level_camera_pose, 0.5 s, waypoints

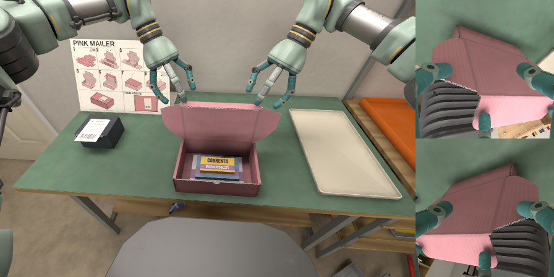R 152 295 444, -42 89 -20, 50 4 -86, 88, tips 0 -52 147, 45 26 147, -45 26 146. L -80 295 461, 39 89 -25, 62 -5 79, 88, tips 0 52 147, 45 -26 146, -45 -26 147. Base. Head 4 46. Camera 534, 0 72 69, 100 0 0
R538574361458589480550504414088t500500500i500500500m500500500 L480574365539589475562495579088t500500500i500500500m500500500 B500500500 E500500

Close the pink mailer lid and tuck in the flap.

R540581359451585481532497405055t500514498i484490498m516491499 L478581363546585475545502589060t500495499i495503500m504503499
